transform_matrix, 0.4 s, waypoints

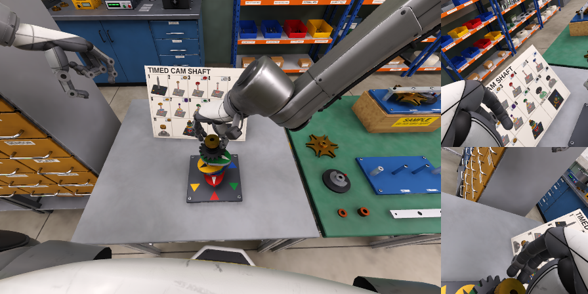R 433 62 234, 1 -1 -100, 47 88 -1, 50, tips 13 18 134, 26 84 135, 7 84 135, -11 43 71. L 460 334 368, -11 -20 -97, -89 46 0, 34, tips 14 -16 125, 16 -86 126, 7 -47 80, -11 -44 71. Base. Head 6 53. Camera 128 8 616, 60 6 -80, 10 -100 0
right matrix: -0.884 0.468 0.007 0.433 0.468 0.884 -0.012 0.062 -0.012 -0.007 -1.000 0.234; gripper: 0.050; thumb: 0.013 0.018 0.134; index: 0.026 0.084 0.135; middle: 0.007 0.084 0.135; ring: -0.011 0.043 0.071
left matrix: -0.448 -0.888 -0.107 0.460 -0.865 0.460 -0.202 0.334 0.228 0.002 -0.974 0.368; gripper: 0.034; thumb: 0.014 -0.016 0.125; index: 0.016 -0.086 0.126; middle: 0.007 -0.047 0.080; ring: -0.011 -0.044 0.071
base: 0.000 0.000 0.000
head: 0.097 0.926

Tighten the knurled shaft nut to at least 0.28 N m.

right matrix: -0.924 -0.382 0.001 0.435 -0.382 0.924 0.002 0.063 -0.002 0.002 -1.000 0.235; thumb: 0.013 0.017 0.134; middle: 0.007 0.085 0.135
left matrix: -0.448 -0.888 -0.108 0.459 -0.865 0.460 -0.200 0.335 0.227 0.004 -0.974 0.368; thumb: 0.013 -0.017 0.125; index: 0.016 -0.086 0.127
